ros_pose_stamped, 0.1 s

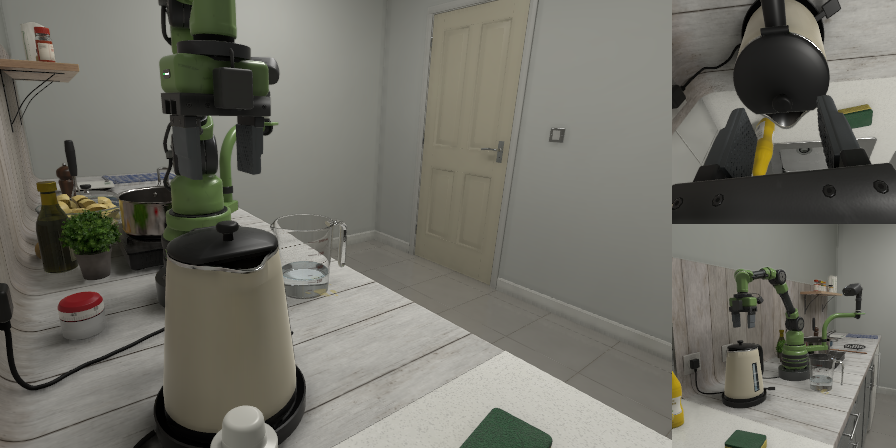R 187 -280 302, -1 0 -100, 64 77 0, 55. Camera 379 -675 359, -16 95 -28, 99 17 2
pose: {position: {x: 0.1866, y: -0.2795, z: 0.3022}, orientation: {x: -0.342, y: -0.940, z: -0.001, w: 0.005}}
gripper: {position: 0.0550}

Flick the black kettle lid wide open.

pose: {position: {x: 0.1925, y: -0.2885, z: 0.2872}, orientation: {x: -0.383, y: -0.924, z: -0.003, w: 0.001}}
